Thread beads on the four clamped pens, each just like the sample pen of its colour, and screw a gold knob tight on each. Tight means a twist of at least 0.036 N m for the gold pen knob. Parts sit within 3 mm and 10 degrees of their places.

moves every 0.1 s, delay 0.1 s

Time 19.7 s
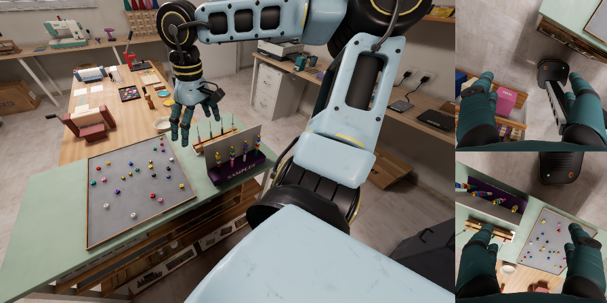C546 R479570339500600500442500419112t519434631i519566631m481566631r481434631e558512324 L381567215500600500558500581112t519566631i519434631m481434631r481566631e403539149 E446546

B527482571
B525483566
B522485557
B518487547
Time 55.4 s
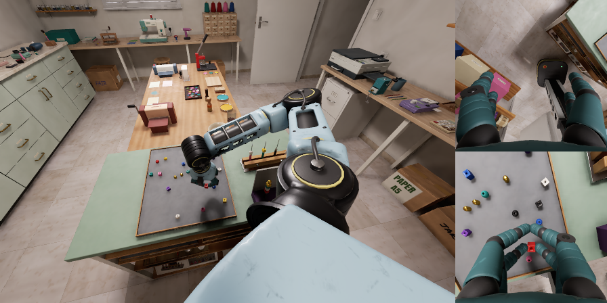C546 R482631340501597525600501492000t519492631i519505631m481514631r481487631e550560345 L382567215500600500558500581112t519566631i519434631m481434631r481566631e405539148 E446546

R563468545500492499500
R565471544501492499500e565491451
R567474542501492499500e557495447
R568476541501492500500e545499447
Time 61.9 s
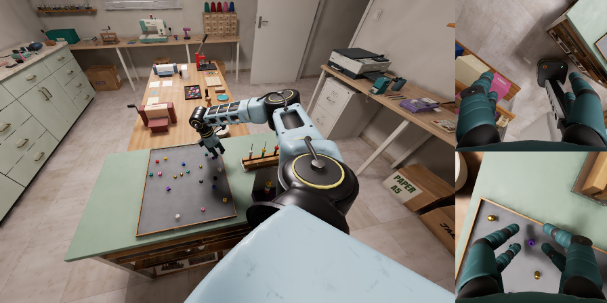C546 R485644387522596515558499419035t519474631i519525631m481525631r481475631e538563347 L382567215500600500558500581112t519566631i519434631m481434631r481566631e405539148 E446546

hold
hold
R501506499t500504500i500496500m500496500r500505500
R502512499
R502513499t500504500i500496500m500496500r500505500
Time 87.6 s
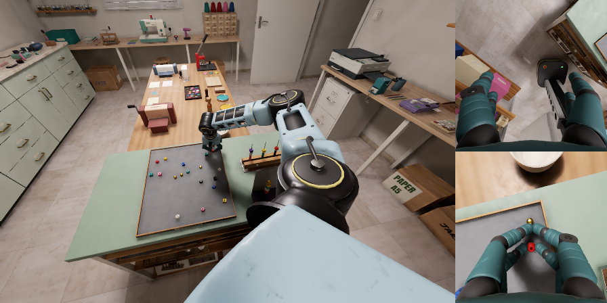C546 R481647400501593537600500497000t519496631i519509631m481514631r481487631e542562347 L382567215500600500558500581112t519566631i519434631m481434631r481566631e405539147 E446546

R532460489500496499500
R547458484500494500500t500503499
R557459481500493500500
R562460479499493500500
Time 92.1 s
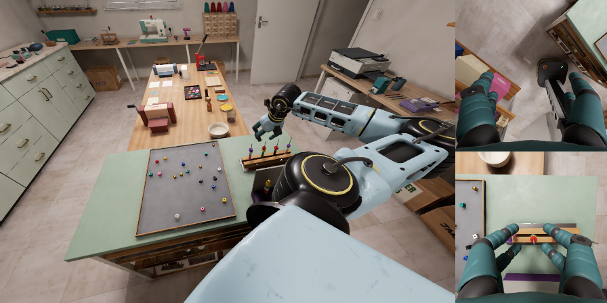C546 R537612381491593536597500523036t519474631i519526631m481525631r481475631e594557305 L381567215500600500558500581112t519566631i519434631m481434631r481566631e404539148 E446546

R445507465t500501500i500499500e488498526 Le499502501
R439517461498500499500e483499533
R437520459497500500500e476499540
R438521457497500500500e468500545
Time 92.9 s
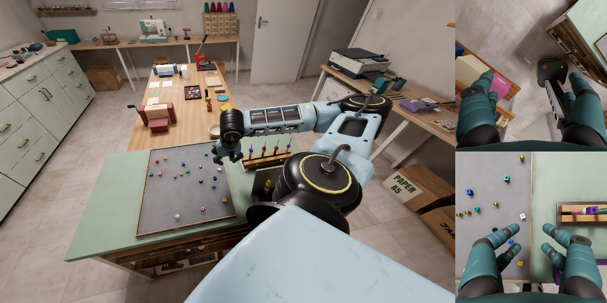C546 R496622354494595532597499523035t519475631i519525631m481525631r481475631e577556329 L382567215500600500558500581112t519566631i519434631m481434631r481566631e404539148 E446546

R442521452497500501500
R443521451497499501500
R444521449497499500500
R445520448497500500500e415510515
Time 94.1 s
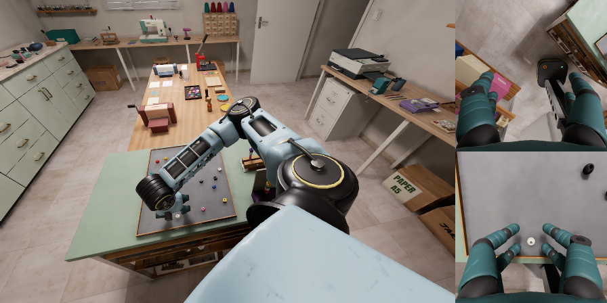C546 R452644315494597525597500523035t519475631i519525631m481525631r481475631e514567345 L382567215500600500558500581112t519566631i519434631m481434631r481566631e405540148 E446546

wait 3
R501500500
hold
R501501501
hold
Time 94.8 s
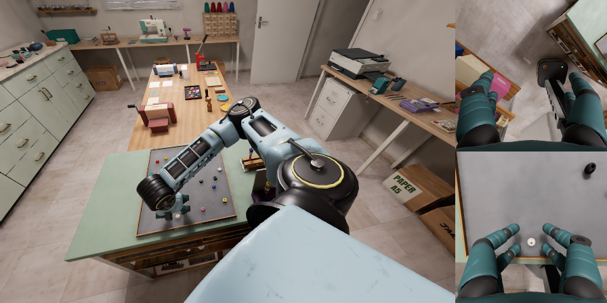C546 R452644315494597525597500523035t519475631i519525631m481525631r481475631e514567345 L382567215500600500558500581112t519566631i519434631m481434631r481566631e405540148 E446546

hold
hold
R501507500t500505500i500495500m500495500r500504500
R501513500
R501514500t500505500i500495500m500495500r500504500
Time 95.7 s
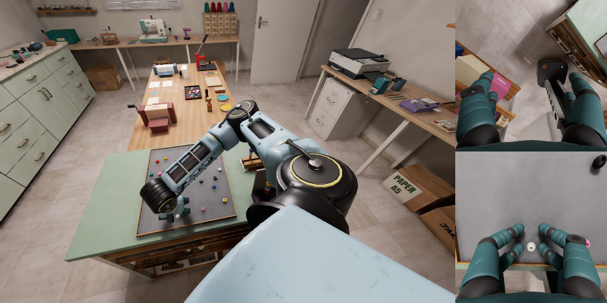C546 R452649315494597525597500523019t519483631i519518631m481518631r481481631e513570345 L382567215500600500558500581112t519566631i519434631m481434631r481566631e405540148 E446546

R501500499t500505500i500495500m500495500r500504500
Rt500505500i500495500m500495500r500504500
Rt500505500i500495500m500495500r500504500
Rt500505500i500495500m500501500r500499500
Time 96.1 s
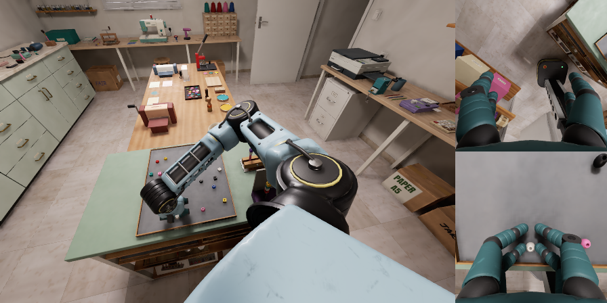C546 R452649315494597525597500523007t519489631i519512631m481513631r481485631e513570345 L382567215500600500558500581112t519566631i519434631m481434631r481566631e405540148 E446546

Rt500505500i500495500m500501500
Rt500504500i500495500r500499500
Rt500502499i500496498m500493498r500506499
Rt500505496i500491495m500488495r500511496
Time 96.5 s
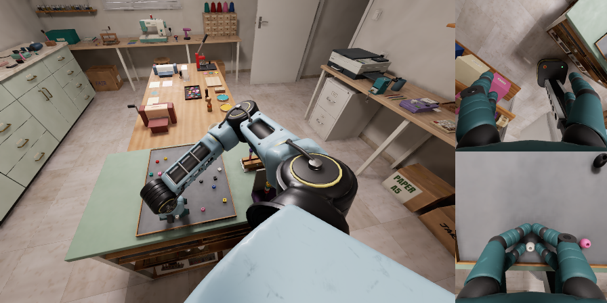C546 R452649315494597525597500523000t519494632i519508632m481513631r481484631e513570345 L382567215500600500558500581112t519566631i519434631m481434631r481566631e405540148 E446546

Rt500502498i500496497m500493498r500506498
R501499500i500497498
R501497501
R501491501
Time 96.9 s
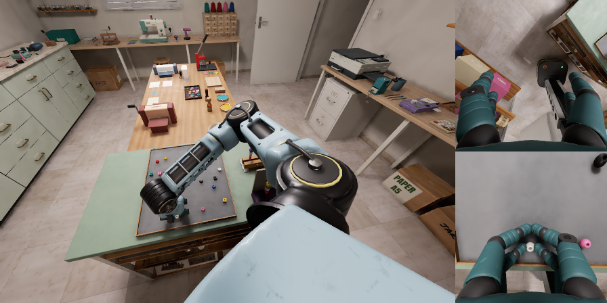C546 R452649315494597525597500523000t519494630i519507630m481512631r481485631e513570345 L382567215500600500558500581112t519566631i519434631m481434631r481566631e405540148 E446546

R503483502
R511473508
R522468516
R537468529
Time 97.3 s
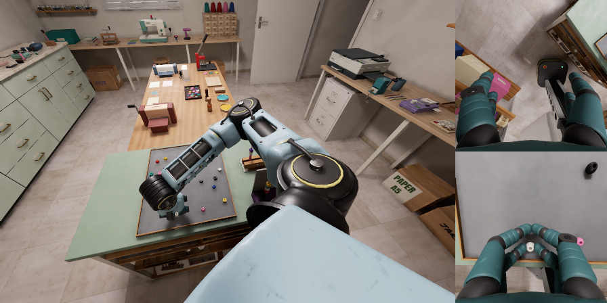C546 R453644316493597525597500524000t519494630i519507630m481512631r481485631e516567346 L382567215500600500558500581112t519566631i519434631m481434631r481566631e405540148 E446546

R549472538
R557475544
R560476546500501499500
R560476546
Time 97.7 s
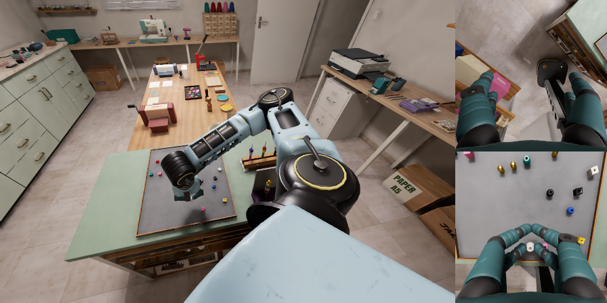C546 R468634328493597525597501524000t519494630i519507630m481512631r481485631e538561348 L382567215500600500558500581112t519566631i519434631m481434631r481566631e405540148 E446546

R560477546
R561477546
R561477545e567495454
R562478545e557499452
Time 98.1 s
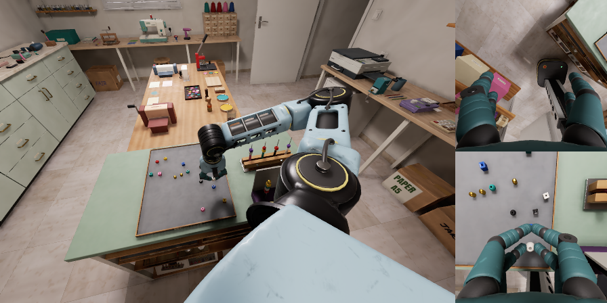C546 R488626344493597525597501523000t519494630i519507630m481512631r481485631e567557338 L382567215500600500558500581112t519566631i519434631m481434631r481566631e405540148 E446546

R562479544e548502452
R563480543e539501454
R564481542e532500457
R565481541e525500462
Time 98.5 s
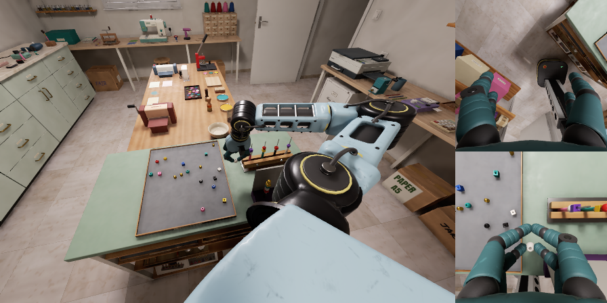C546 R509618360493597525597501523000t519494630i519507630m481512631r481485631e585556321 L382567215500600500558500581112t519566631i519434631m481434631r481566631e404539148 E446546

R566482540e518501468
R568484538e513501474
R568486535e510501478
R564490530e507503483
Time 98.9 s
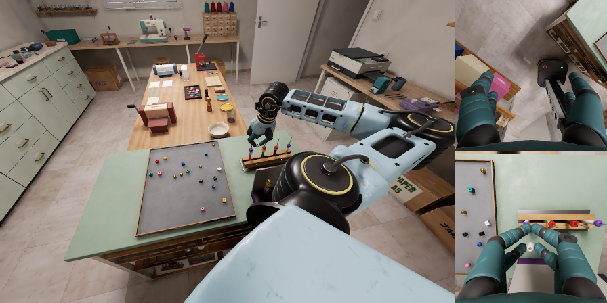C546 R532611374493597525597501523000t519494630i519507630m481512631r481485631e592556309 L382566215500600500558500581112t519566631i519434631m481434631r481566631e404539148 E446546

R556494524
R541502516
R527508510
R513508504i500497499
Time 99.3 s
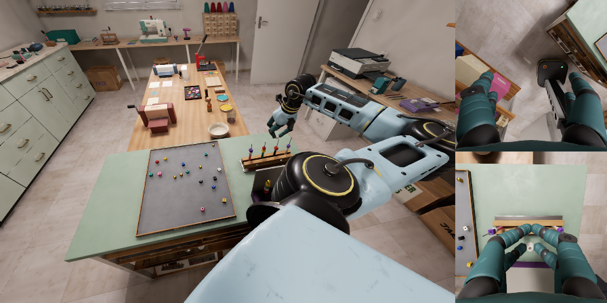C546 R552610383493597525597501523000t519494630i519507630m481512631r481485631e594558304 L381567215500600500558500581112t519566631i519434631m481434631r481566631e404540148 E446546

hold
hold
hold
hold
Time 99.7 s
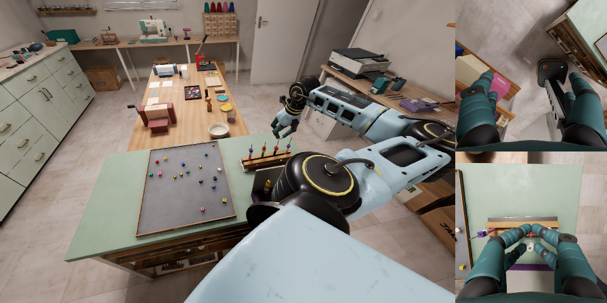C546 R555612385494597525597500523000t519494630i519507631m481512631r481485631e594558303 L381567215500600500558500581112t519566631i519434631m481434631r481566631e404540148 E446546

hold
hold
R500499498
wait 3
R500500504
R500501508
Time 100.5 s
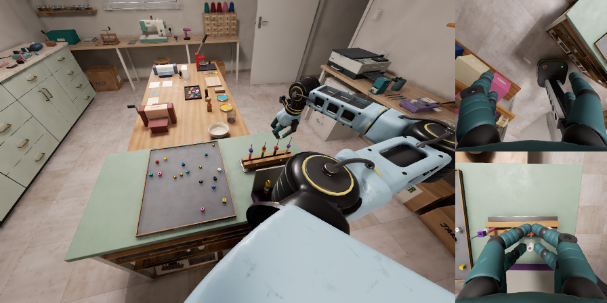C546 R555612384494597525597500523000t519494630i519507631m481512631r481485631e594557303 L381567215500600500558500581112t519566631i519434631m481434631r481566631e404540148 E446546

R500503507
R500504503
R500504500
R500504499
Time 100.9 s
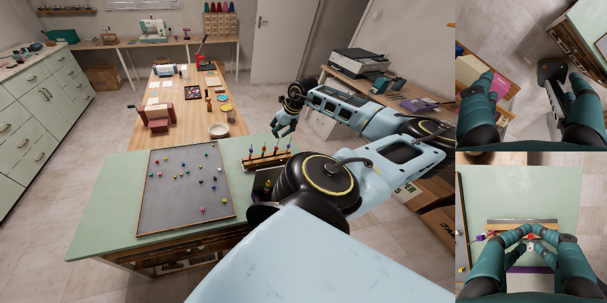C546 R555613387494597525597500523000t519494630i519507631m481512631r481485631e594557305 L381567215500600500558500581112t519566631i519434631m481434631r481566631e404540148 E446546

R500506499
R501508499
R501514499
R500520499e499504502
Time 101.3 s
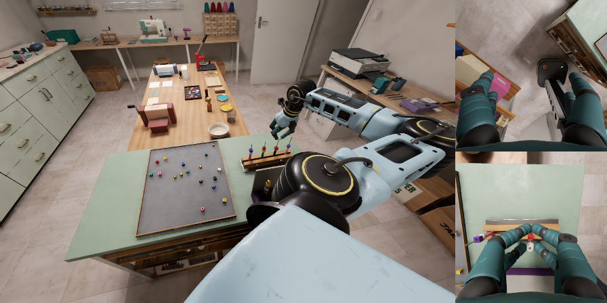C546 R555616387494597525597500523000t519494630i519507631m481512631r481485631e594557305 L381567215500600500558500581112t519566631i519434631m481434631r481566631e404540148 E446546

R500524499e499506502
R500524499
R501519498
R501512498
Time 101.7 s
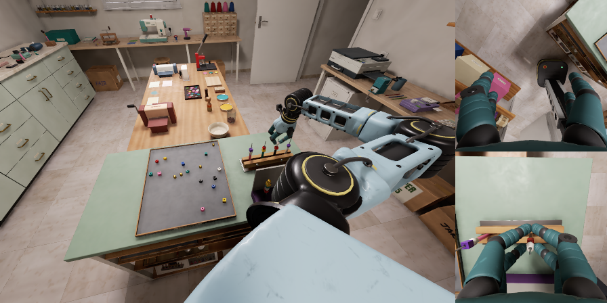C546 R555623387494597525597500523000t519494630i519507631m481512631r481485631e593558306 L381566215500600500558500581112t519566631i519434631m481434631r481566631e404539148 E446546

R501506499
hold
R500500499
hold
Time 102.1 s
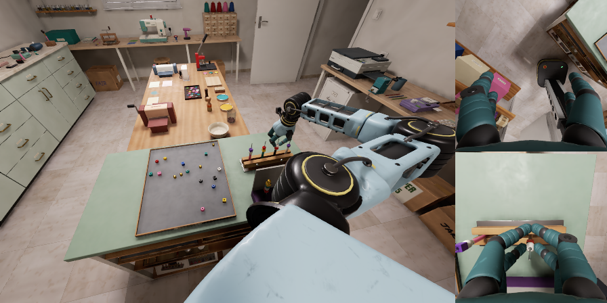C546 R555626387494597525597500523000t519494630i519507631m481512631r481485631e593558306 L381566215500600500558500581112t519566631i519434631m481434631r481566631e404539148 E446546

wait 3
R501499499t500501500m500495498r500504499
R501497499t500495501i500503500m500500499r500500499
R501490499t500487501i500512501m500508500r500494500
R500481499t500484500i500516501m500512500r500492500
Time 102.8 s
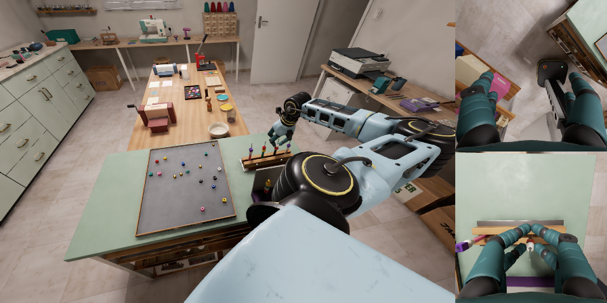C546 R555625387494597525597500523002t519491631i519509631m481513631r481484631e593558306 L381566215500600500558500581112t519566631i519434631m481434631r481566631e404539148 E446546

R500468499t500488500i500513500r500492500
R497460499e501497498
R483464500r500498500e497499507
R466477503t500499500e492499518
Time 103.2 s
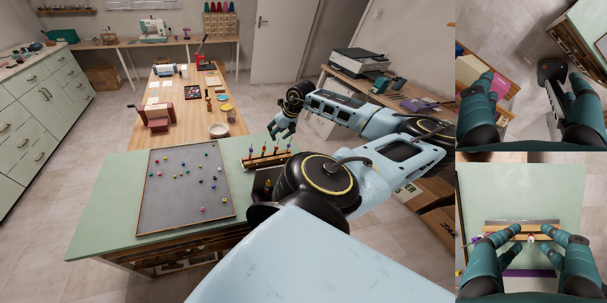C546 R554615387494597525597500523030t519477631i519523631m481523631r481476631e593557305 L381566215500600500558500581112t519566631i519434631m481434631r481566631e404539148 E446546

R447497505e485497531
R435513506e479498538
R428523506e472499544
R426526506e466499546
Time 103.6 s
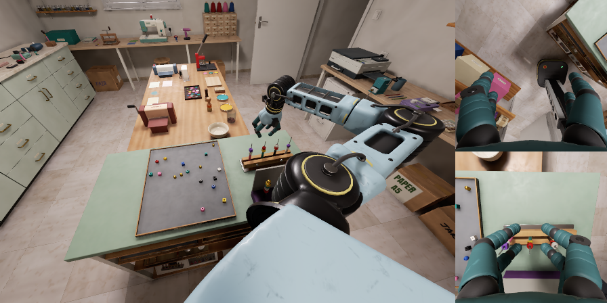C546 R536614389494597525597500523031t519476631i519524631m481524631r481476631e589557314 L381567215500600500558500581112t519566631i519434631m481434631r481566631e404539148 E446546

R426527505e460499546
R427526505
R427526505
R426526505
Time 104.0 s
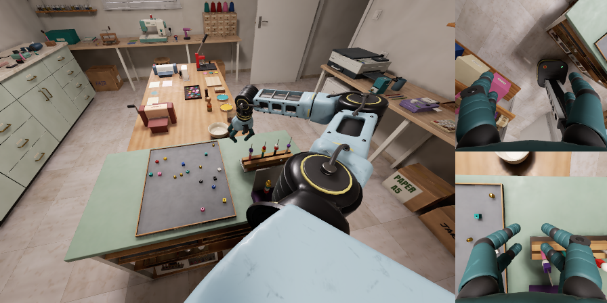C546 R510624391495597525597500523031t519476631i519524631m481524631r481476631e576556331 L382567215500600500558500581112t519566631i519434631m481434631r481566631e404539148 E446546

R426527505
R428527505501499501500
R435528504
R446529503
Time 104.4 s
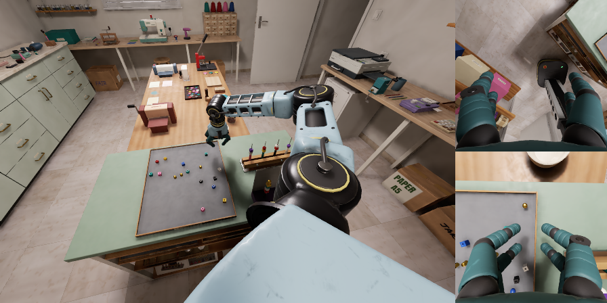C546 R485634394495597524597499523031t519476631i519524631m481524631r481476631e555557343 L382567215500600500558500581112t519566631i519434631m481434631r481566631e405539148 E446546

R463527502e458508508
R478522501
R491514501
hold
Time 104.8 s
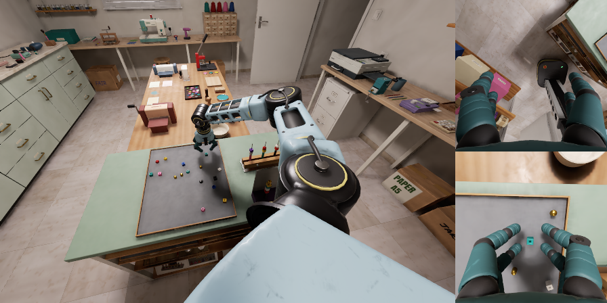C546 R472643394495597525597500523031t519476631i519524631m481524631r481476631e539561347 L382567215500600500558500581112t519566631i519434631m481434631r481566631e405540147 E446546

hold
hold
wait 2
R501506499500503500500t500506500i500495500m500494500r500504500
R501513499500506500500
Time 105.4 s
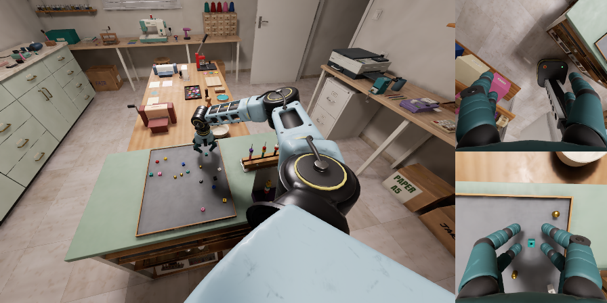C546 R472644395494597525597500523031t519476631i519524631m481524631r481476631e538561347 L382567215500600500558500581112t519566631i519434631m481434631r481566631e405540148 E446546

R501514499t500506500m500494500r500504500
R501510500500503500500t500506500i500495500m500494500r500504500
R501505499t500506500m500494500r500504500
Rt500506500i500496500m500494500r500504500
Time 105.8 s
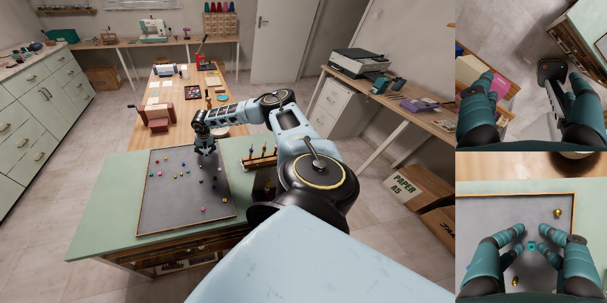C546 R472648395495597525598500518019t519484631i519518631m481517631r481481631e536563347 L382567215500600500558500581112t519566631i519434631m481434631r481566631e405540147 E446546

R501500499t500506500i500496500m500494500r500504500
Rt500506499i500496500m500494499r500504500
Rt500506499i500496500m500499499r500499500
Rt500504500i500496500r500499500
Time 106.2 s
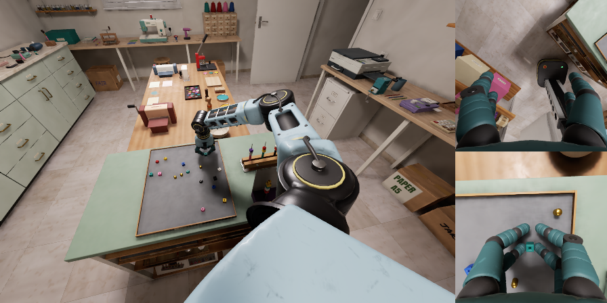C546 R472649395495597525598500518006t519492631i519514631m481511632r481484631e535563347 L382567215500600500558500581112t519566631i519434631m481434631r481566631e405540148 E446546

Ri500496500
Ri500496500
Rt500501500i500495500
Ri500495500m500501500
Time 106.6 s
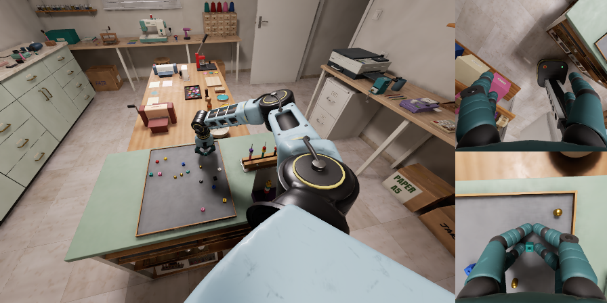C546 R472649395496597525598500518000t519495631i519509631m481512631r481483631e535563347 L382567215500600500558500581112t519566631i519434631m481434631r481566631e405540147 E446546

Rt500502499i500498499m500498500r500503499
Rt500504498i500495497m500495498r500506498
hold
R501497500t500504499
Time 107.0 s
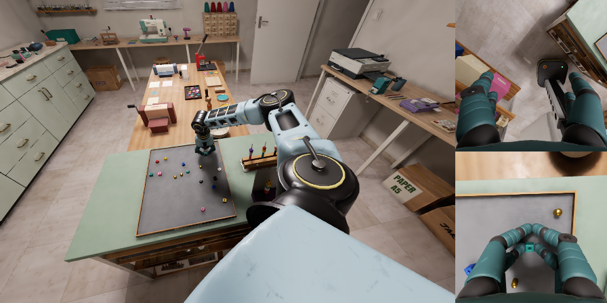C546 R472649395496597525598500518000t519495631i519508631m481511631r481484631e535563347 L382567215500600500558500581112t519566631i519434631m481434631r481566631e405540147 E446546

R501490500t500504499
R503481499m500496499
R513471498i500495498
R527465497
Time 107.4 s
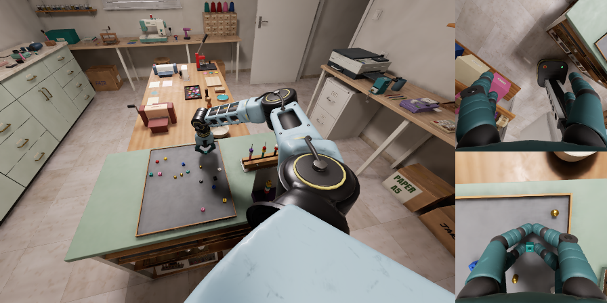C546 R472645395495597525598500518000t519496631i519509631m481511631r481484631e537562347 L382567215500600500558500581112t519566631i519434631m481434631r481566631e405540147 E446546

R546464496t500503498i500495498
R562466495500499500500
R571469494t500502498i500496498
R574470494
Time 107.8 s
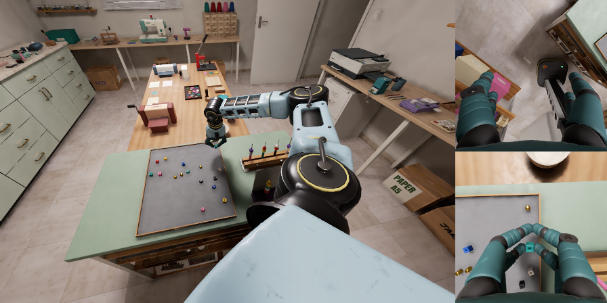C546 R489633394495596526598500519000t519496631i519509631m481511631r481484631e553558344 L382567215500600500558500581112t519566631i519434631m481434631r481566631e405540147 E446546

R575472494499499499500
R576472494e553501459
R576474494499498499500
R577475493
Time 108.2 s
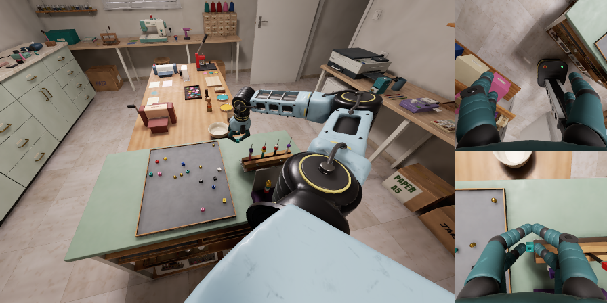C546 R514623392495596526598500520000t519496630i519508631m481511631r481484631e574556332 L382567215500600500558500581112t519566631i519434631m481434631r481566631e405539148 E446546

R577477493
R578478493499499500500e532503454
R578479494e526504457
R577481494500499500500t500502499e521503460
